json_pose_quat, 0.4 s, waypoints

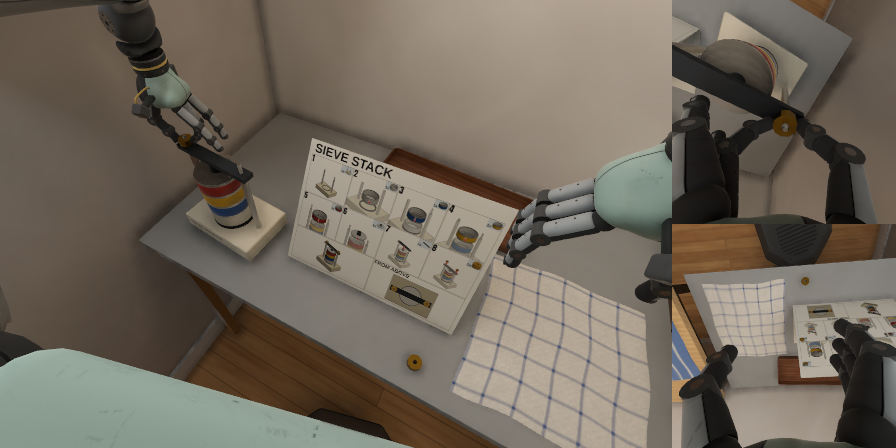R 355 -196 394, 1 0 -100, 24 97 0, 112, tips 0 -65 145, 23 64 147, 0 64 147, -23 64 147. L 600 474 257, 0 -1 -100, -8 100 -1, 23, tips 0 22 144, 23 -87 141, 0 -18 146, -23 -79 145. Base. Camera 127 19 689, 59 14 -80, 24 -97 0
{"right": {"position": [0.355, -0.196, 0.394], "rotation": [0.005, 0.122, 0.992, 0.000], "gripper": 0.112, "thumb": [0.000, -0.065, 0.145], "index": [0.023, 0.064, 0.147], "middle": [0.000, 0.064, 0.147], "ring": [-0.023, 0.064, 0.147]}, "left": {"position": [0.600, 0.474, 0.257], "rotation": [0.000, -0.042, 0.999, -0.003], "gripper": 0.023, "thumb": [0.000, 0.022, 0.144], "index": [0.023, -0.087, 0.141], "middle": [0.000, -0.018, 0.146], "ring": [-0.023, -0.079, 0.145]}, "base": [0.000, 0.000, 0.000]}

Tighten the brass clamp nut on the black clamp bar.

{"right": {"rotation": [0.005, 0.122, 0.992, 0.001], "thumb": [0.000, -0.066, 0.145]}, "left": {"position": [0.599, 0.474, 0.257], "rotation": [0.001, 0.414, 0.910, -0.002], "gripper": 0.008, "thumb": [0.000, 0.008, 0.139], "index": [0.023, -0.084, 0.143], "middle": [0.000, 0.003, 0.137], "ring": [-0.023, -0.078, 0.145]}}
